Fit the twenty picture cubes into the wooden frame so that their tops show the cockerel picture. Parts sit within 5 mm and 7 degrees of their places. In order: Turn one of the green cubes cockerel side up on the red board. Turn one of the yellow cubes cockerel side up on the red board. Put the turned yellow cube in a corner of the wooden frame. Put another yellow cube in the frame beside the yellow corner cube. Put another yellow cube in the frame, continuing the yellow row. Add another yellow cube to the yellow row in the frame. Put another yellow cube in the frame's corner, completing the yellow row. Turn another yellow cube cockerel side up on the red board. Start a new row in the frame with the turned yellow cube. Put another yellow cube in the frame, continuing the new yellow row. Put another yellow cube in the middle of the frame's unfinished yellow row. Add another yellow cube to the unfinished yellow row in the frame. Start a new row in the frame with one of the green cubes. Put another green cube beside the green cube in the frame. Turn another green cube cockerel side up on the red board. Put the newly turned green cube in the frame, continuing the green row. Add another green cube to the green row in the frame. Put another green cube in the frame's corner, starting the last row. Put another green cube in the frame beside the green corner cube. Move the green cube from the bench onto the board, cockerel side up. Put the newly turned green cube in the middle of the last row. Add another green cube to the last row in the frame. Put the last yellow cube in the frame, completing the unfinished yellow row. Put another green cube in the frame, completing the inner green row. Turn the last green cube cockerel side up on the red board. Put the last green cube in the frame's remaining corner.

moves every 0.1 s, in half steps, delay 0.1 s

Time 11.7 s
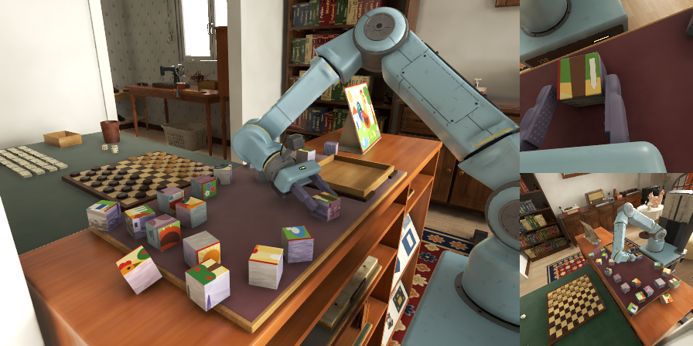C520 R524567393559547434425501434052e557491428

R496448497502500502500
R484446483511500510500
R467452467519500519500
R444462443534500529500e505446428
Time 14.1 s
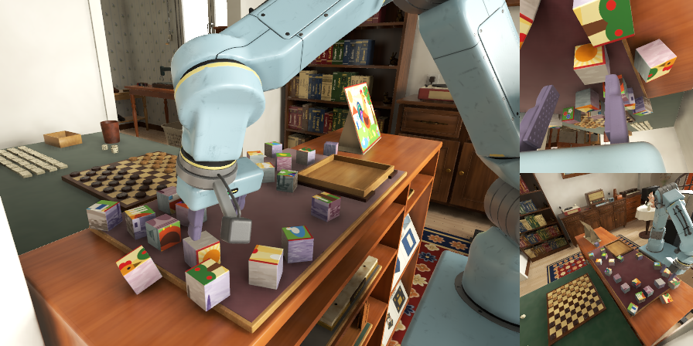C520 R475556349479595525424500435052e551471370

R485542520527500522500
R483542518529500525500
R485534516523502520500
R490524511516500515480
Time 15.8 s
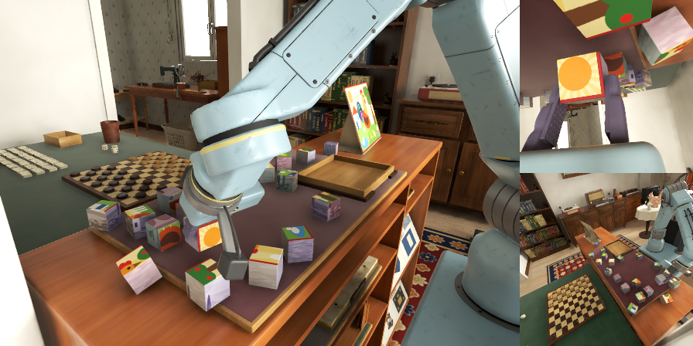C520 R472557356463582544423500436039e553470363

R545488553453506463500
R546494555449504460500e515500587
R550498558445504460500e508508592
R552500560443506459500e502518593
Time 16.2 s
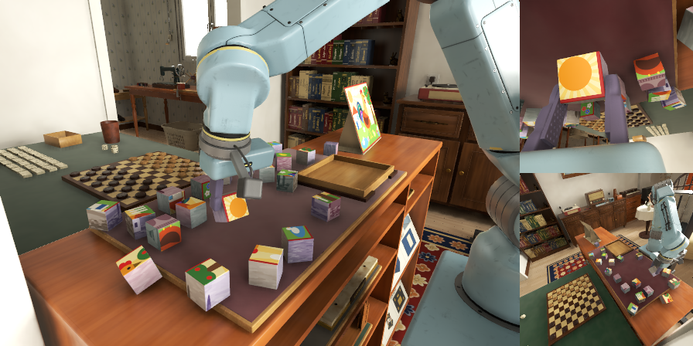C520 R480553366485597520421500439039e558467379

R559504567438508454500
R563508576430508451500
R561512578426508453500
R558516571430508455500
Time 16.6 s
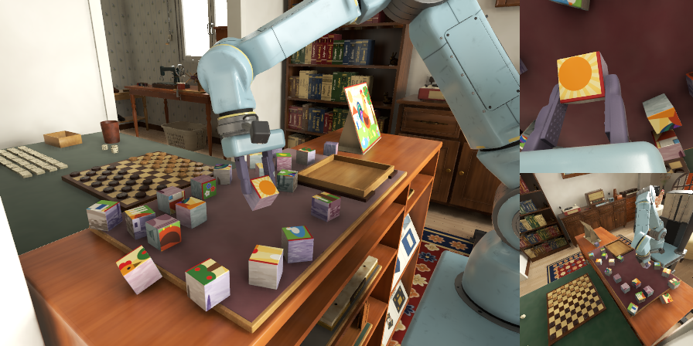C520 R492553379517596477418501443039e558473400

R546524555444506465500
R532530541461504476500
R517528523480500485500
R507524509493500493500
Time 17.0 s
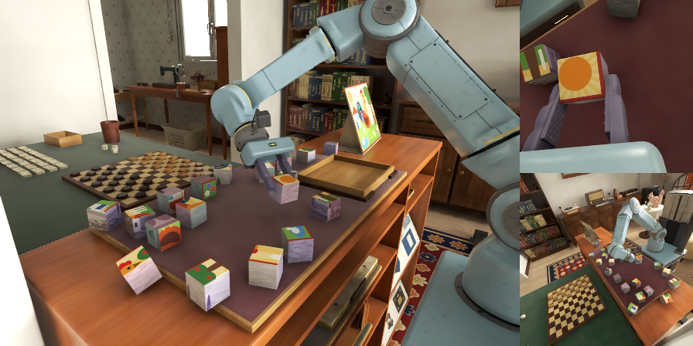C520 R504558394539565435415499448039e555486421

R502514502
hold
hold
R500504500
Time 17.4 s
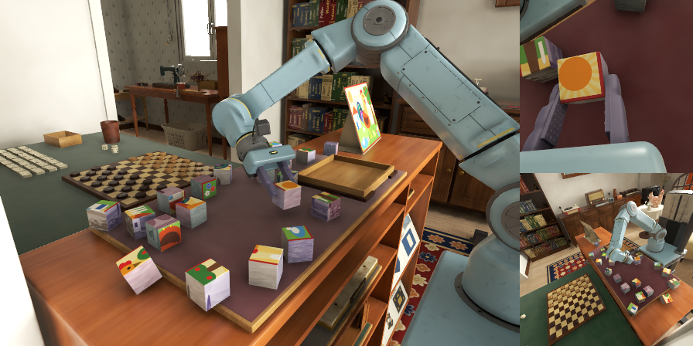C520 R505562395541562433415500448039e554489423

R500510500
R500518498e498512512
R502522498e498512512
R502520502
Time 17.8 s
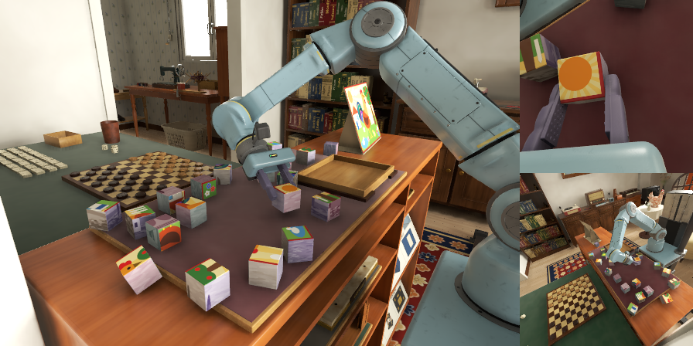C520 R505563395541562433415500448039e553490424

R500518500
R500512500
R500506500500500500513
hold
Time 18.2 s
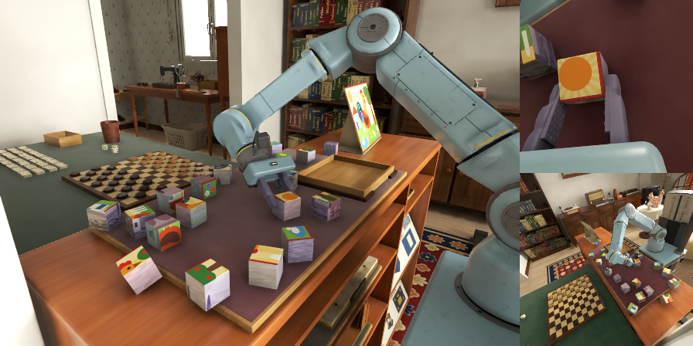C520 R505568395541562433415500448039e553492425

hold
hold
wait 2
R500498498
R498496498
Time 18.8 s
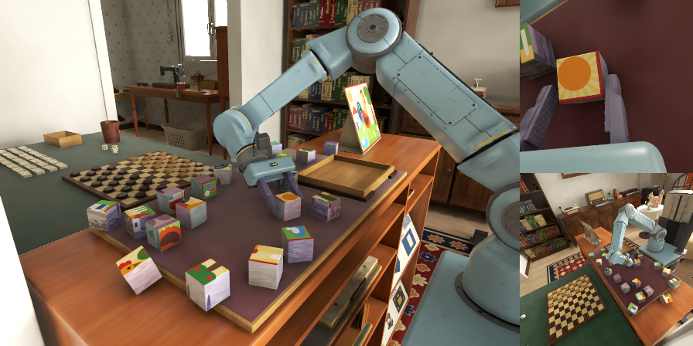C520 R505568395541562433415500448052e552492425

R498490498
R498480500
R500460500
R500448500500504500500
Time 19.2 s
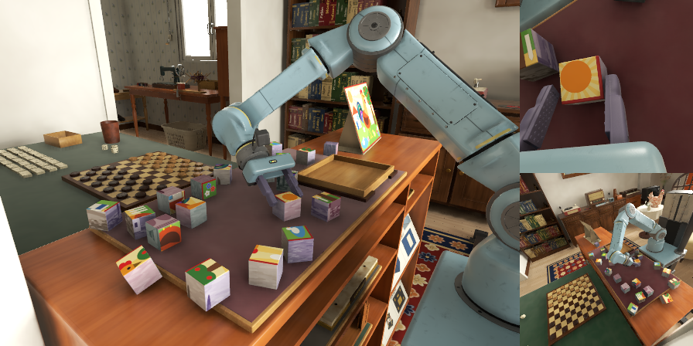C520 R505565395541562433415500448052e553491424

R500450500507518505500
R498460502519534509500
R497478504531554511500
R495492509539572510500
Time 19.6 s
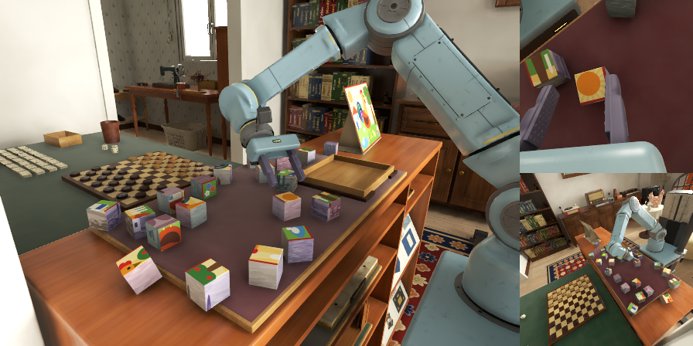C520 R505555395530568433409500459052e560482419

R498500512546578505500
R500504514547578499500
R502502514544574492500
R504502515538568488500
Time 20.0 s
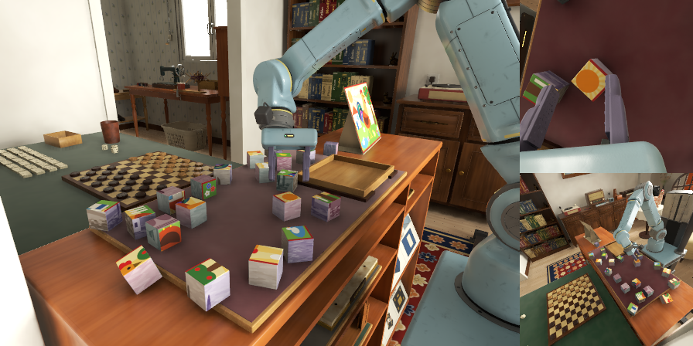C520 R504555397493588453401501516052e573466400

R504502511533562485500
R508502511529560482500
R508504511527560480500
R509508509524554477500
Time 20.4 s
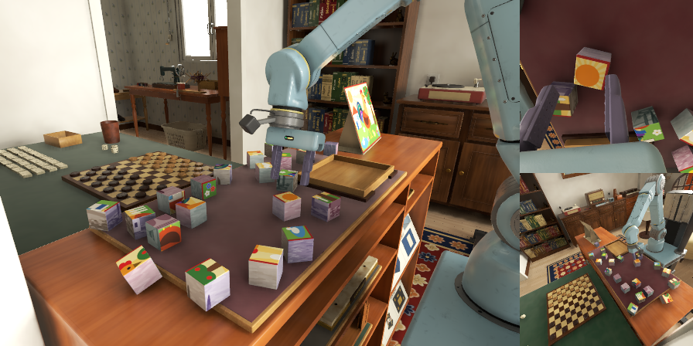C520 R505555400488598482420501560052e577461387

R507514507519548479500
R505516505513534484500
R504516503505516491500
R502510500503506496500
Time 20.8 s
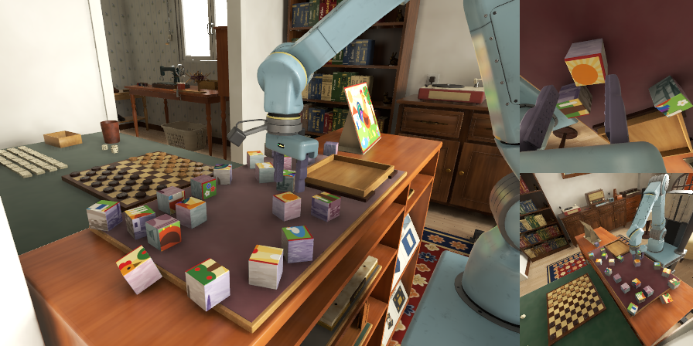C520 R507558402499600499445500584052e573461382

hold
hold
hold
R500508500
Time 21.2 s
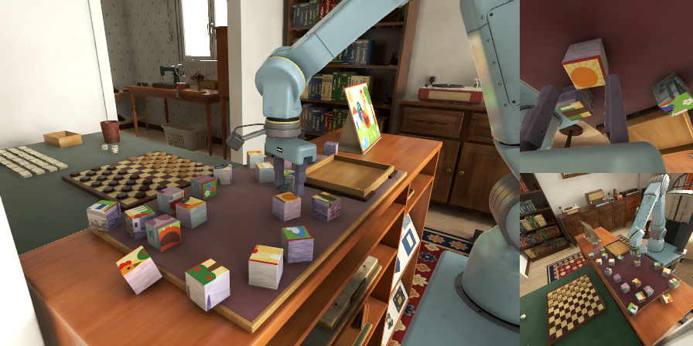C520 R507559402500600500448500585052e572462382

R500518502
R500530502
R500538502e483510518
R500534500e485508516
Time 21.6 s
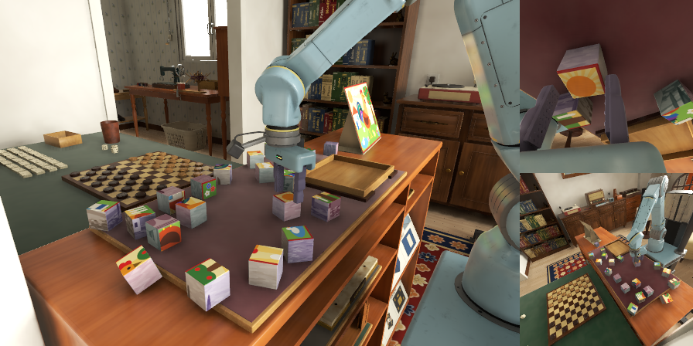C520 R507562402500600500448500585052e570462383

R500522500500500502480
R500510498
R502504498
R502500498
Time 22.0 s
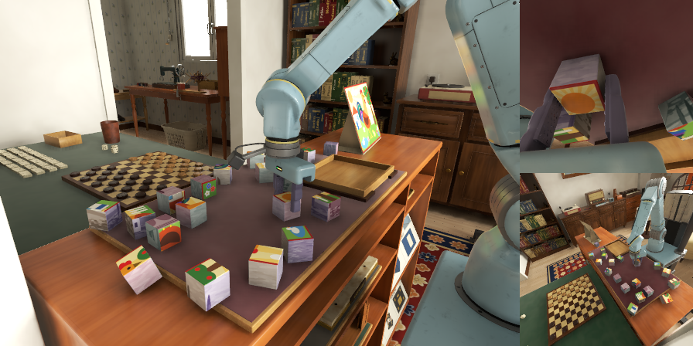C520 R507568402500600500448500585040e567464386

hold
hold
hold
R500500500500500500490
hold
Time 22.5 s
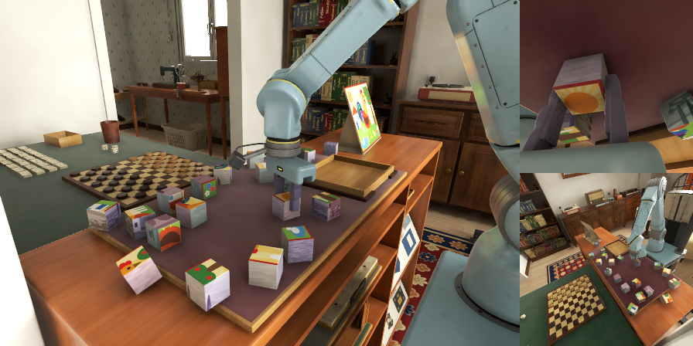C520 R507568402500600500448500585039e568464385

hold
R500490500
R500478500
R500462500
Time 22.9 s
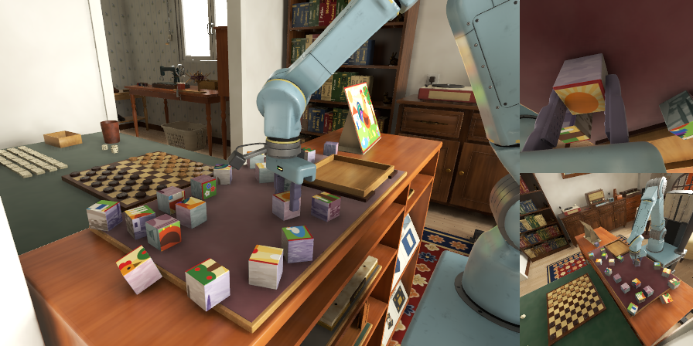C520 R507567402500600500448500585039e568463385

R500450500
R500440500
R503442507500498498500
R514452541500490500500
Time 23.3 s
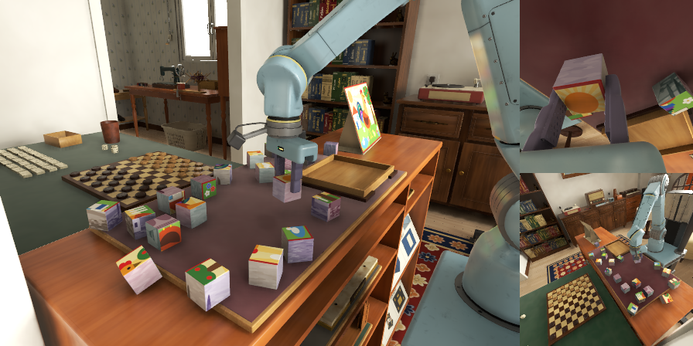C520 R507558401499600500448500585039e573461383

R531466577500482500500
R543478605500476500500
R546490614500472500500
R547502618500472500500
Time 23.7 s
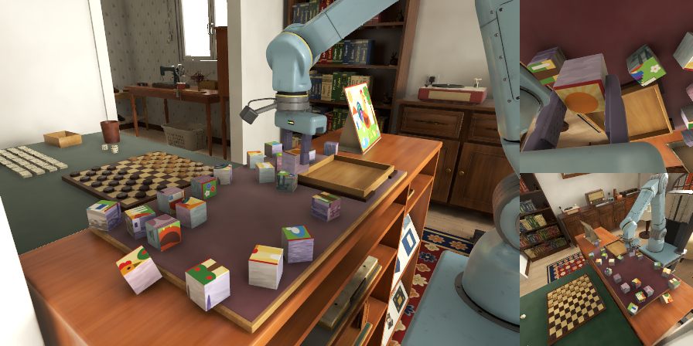C520 R513548416500600500437500578039e579460385

R546510614500474500500
R536518594500480500500
R528522569502484500500
R516518539502490500500
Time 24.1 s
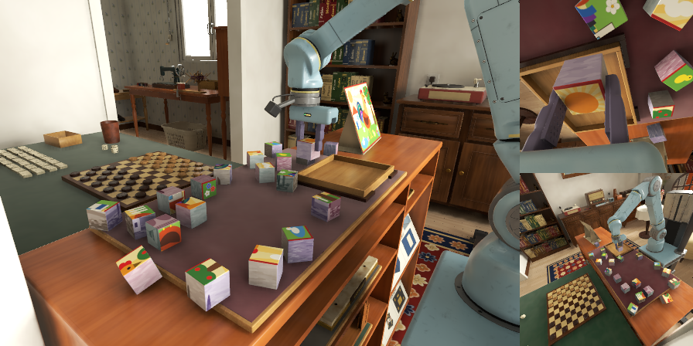C520 R523550440500600499424500565039e579462394

R509514520
R501508506500498498500
hold
R500500500500500500500
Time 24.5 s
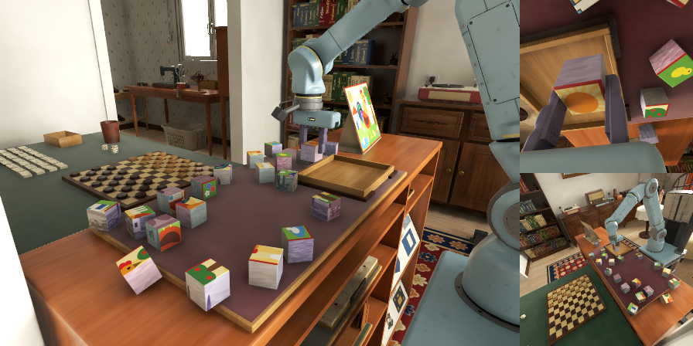C520 R525553446500600500421500561039e578463398

hold
hold
R500504498
R500510498
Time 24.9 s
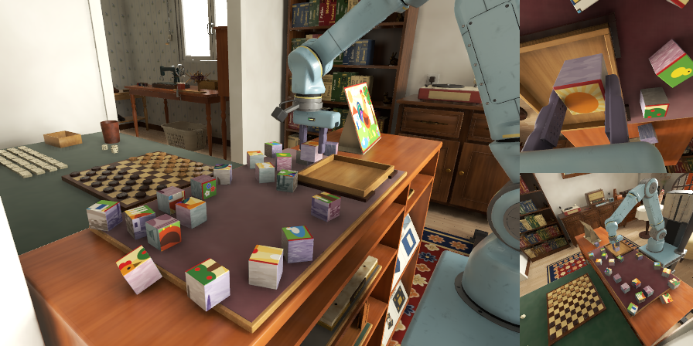C520 R525553446500600500421500561039e578463398

R502522498
R502534500
R500540500
R498540502
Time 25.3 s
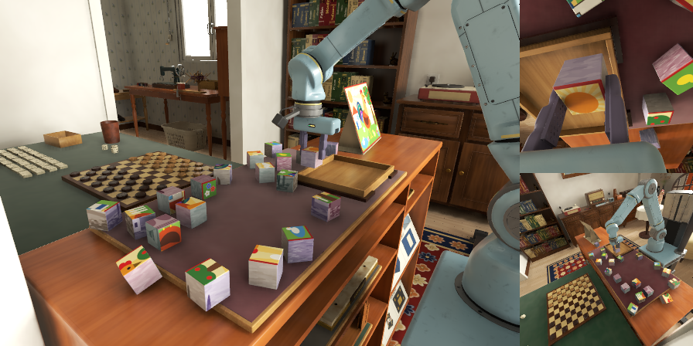C520 R526558446500600500421500561039e577464399

R496534501
R496526499
R496514499
R498506500500500500510
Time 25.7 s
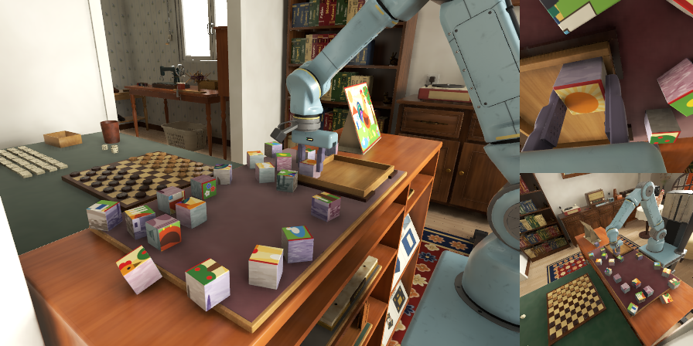C520 R525566446500600500421500561039e574466402

R498500500500500500507
hold
R500500500
hold
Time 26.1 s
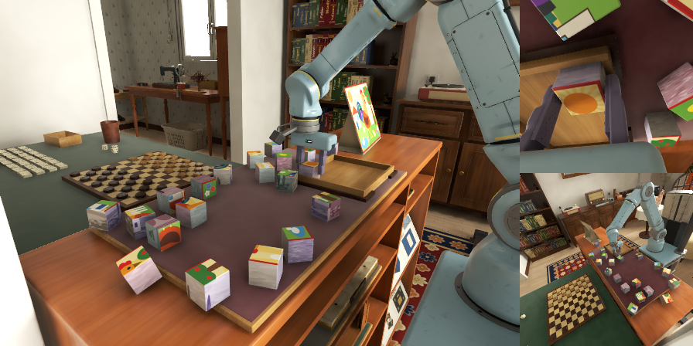C520 R524566446500600500421500561046e573466402

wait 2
R498496502
R498490502
R500482500
R500466500
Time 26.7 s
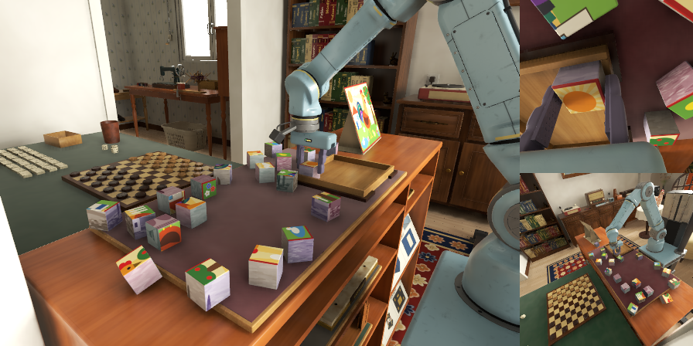C520 R524565446500600500421500561046e573466402

R500454500500498500500
R498454500500480500500
R494462499500460500500
R490476501500438500500e513498508
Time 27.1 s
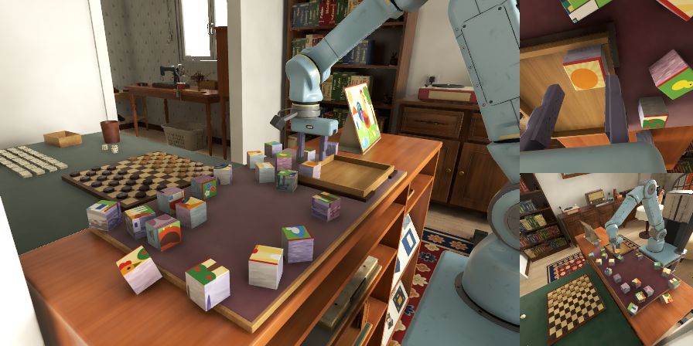C520 R524557446500600500417500556046e577464399

R486490500500422500500e510502516
R486498502500414500500
R486498500500410502503
R488498500500412502500
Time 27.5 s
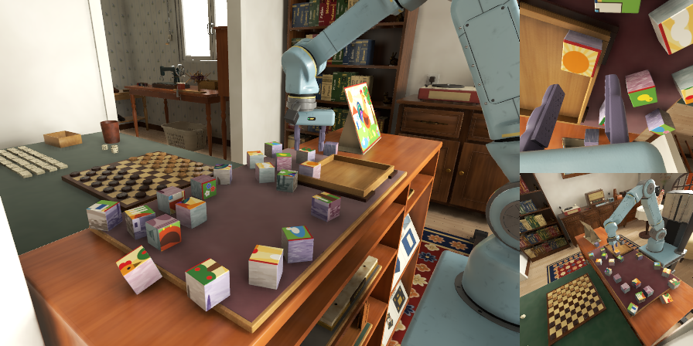C520 R521553446500600500400500504046e578464402

R486500500502414500500
R484500498502412500500
R488498500500410500500
R488498500500412500500
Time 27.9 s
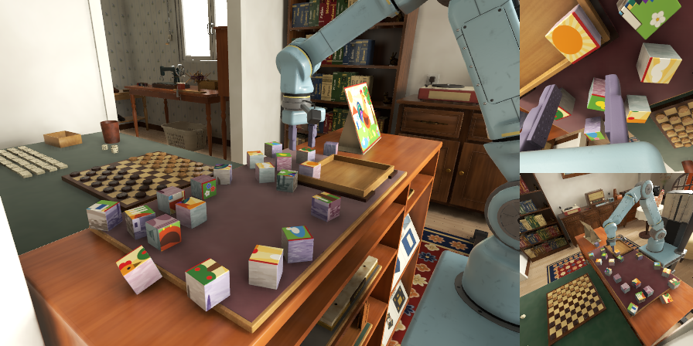C520 R518553446500600500419500441049e579465405

R486500500500412502500
R486500500500414502500
R488500500500414500500e506510525
R488502500502414500500
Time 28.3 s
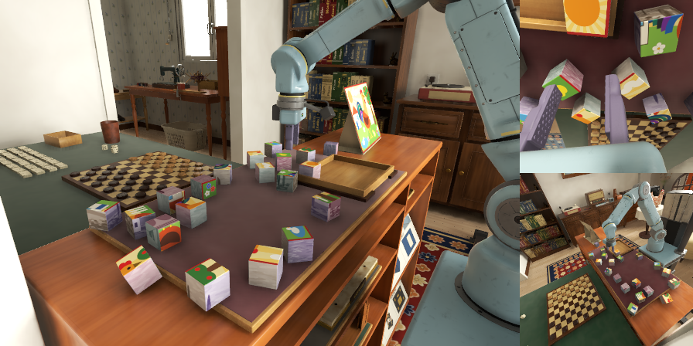C520 R515553446500600500474500403049e579467409

R486502500502412502500
R486502500500412502500
R488502500500412500503
R488502500500414500500
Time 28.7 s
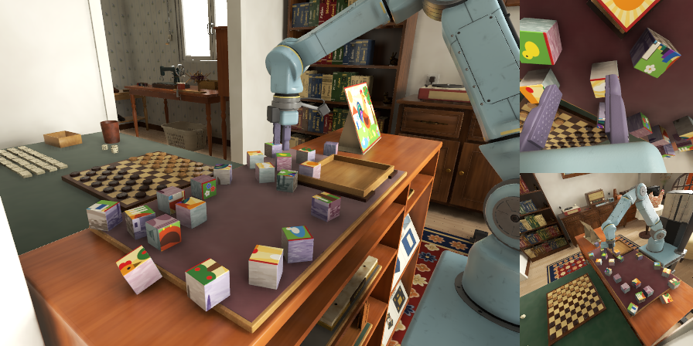C520 R512553446500600500540500408049e580469414

R486504500500412500500
R486504502500412500500
R486504500500412502500
R488504500500414502500e506518529
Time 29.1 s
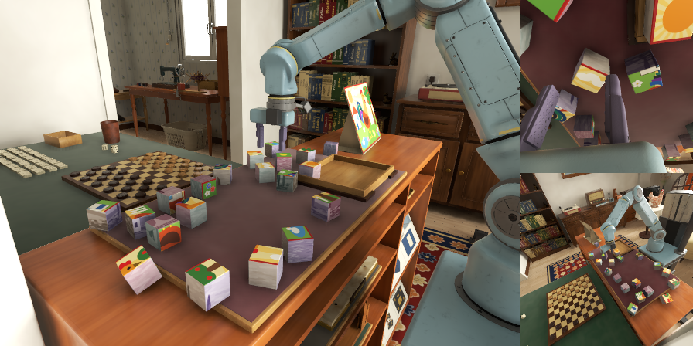C520 R509554446500600500588500452052e580472419

R488506500500418500500
R490510501500434500500
R492514499500452502500
R496516499500470502500
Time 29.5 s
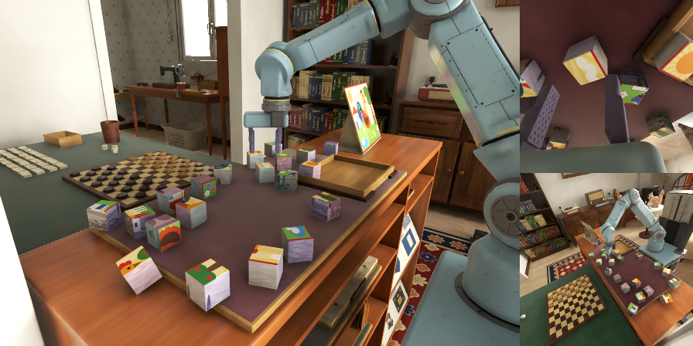C520 R507555446500600500600500505052e580476425

R500516502500488500500
R500508500500496500500
hold
hold
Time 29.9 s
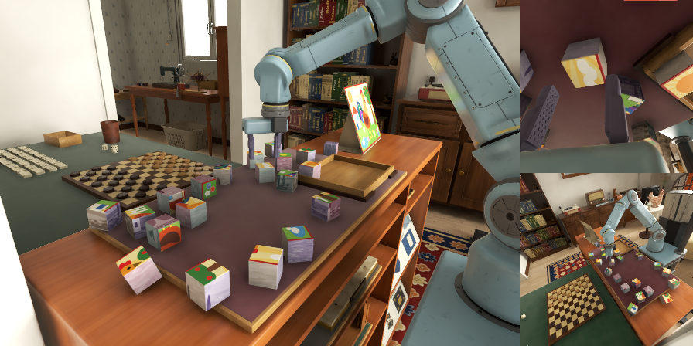C520 R506558446500600500597500524052e580478427

hold
R500508500
R500518500
R498532502
R500540500
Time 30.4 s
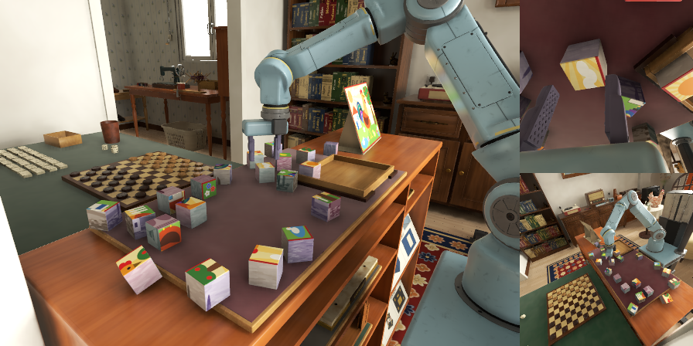C520 R506560446500600500597500524052e580478427

R500536500
R500524500500498500480
R498512500
R496504499
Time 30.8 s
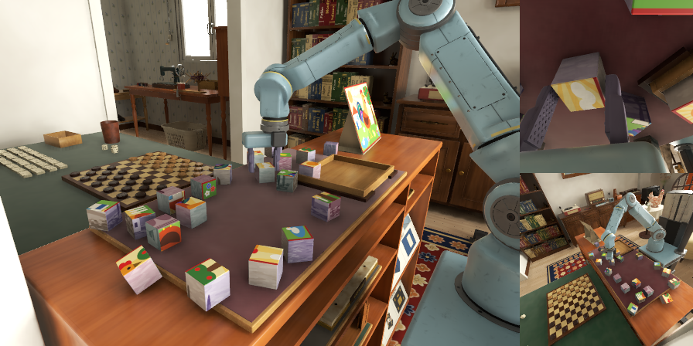C520 R506567446500600500597500525050e578481430

hold
hold
hold
hold
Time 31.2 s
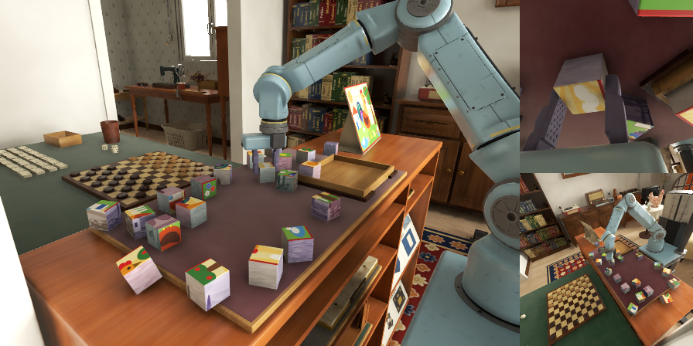C520 R506568446500600500597500525039e577481430

R500500500502500500490
hold
R500500500500500500500
hold
R500496500
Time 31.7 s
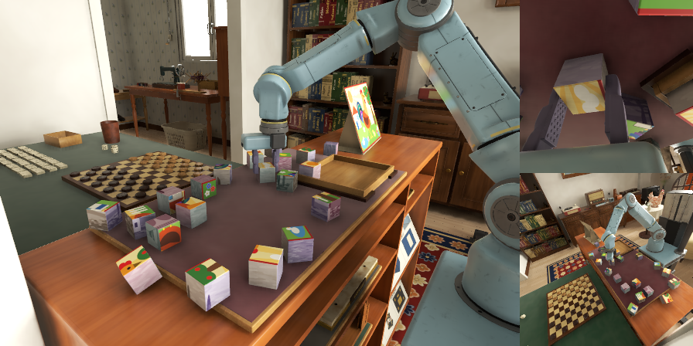C520 R506568446500600500597500525039e577481430

R500486500
R500472500
R500456500
R502448500500510500500
